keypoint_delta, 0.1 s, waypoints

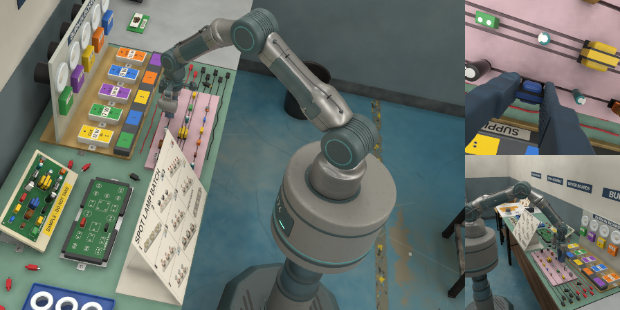R -7 1467 1545, 0 100 -1, -14 -1 -99, 29. Base. Camera 1523, 11 73 68, 99 -15 0

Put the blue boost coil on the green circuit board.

R472451440498499496499499506 B500501500
